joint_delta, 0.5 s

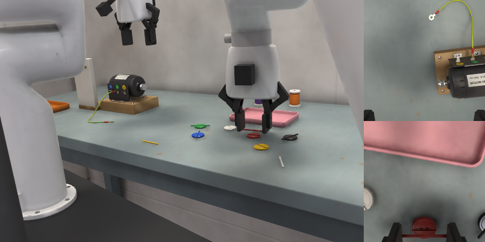R joints 64 30 -16 100 10 52 27, 427 116 837, 0 0 -100, 29 -96 0, 45. L joints -75 -23 48 127 18 70 144, 433 469 998, 0 0 -100, 0 100 0, 89. Camera -162 -295 1049, 66 70 -28, 71 -70 -8

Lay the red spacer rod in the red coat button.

R498508503504502489498498
